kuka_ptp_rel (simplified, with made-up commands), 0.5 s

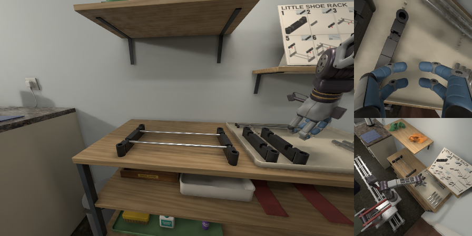R joints 24 3 100 -1 56 40, 788 -221 78, 33 -17 -93, 40 -87 30, 21, tips 18 -18 131, 18 19 130, -18 19 130, -18 -18 130. Torso joints 95. Base. Head 7 18. Camera 327 201 271, 94 11 -31, 12 -99 0

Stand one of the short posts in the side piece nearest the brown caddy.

PTP_REL {A1 11.02, A2 8.64, A3 -9.86, A4 1.80, A5 2.75, A6 3.64}
GRIP(20.6)
